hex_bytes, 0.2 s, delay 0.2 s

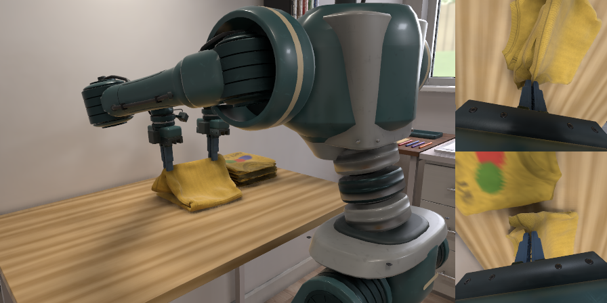R -53 281 1109, -2 100 -6, 67 -3 -74, 4. L -179 281 1002, 4 100 1, 66 -2 -75, 2. Base. Camera 1186, -1 23 97, 100 2 0

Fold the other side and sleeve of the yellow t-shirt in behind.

7FB8F474E7B9803805F498068EF7527BA8067FDF71800800800
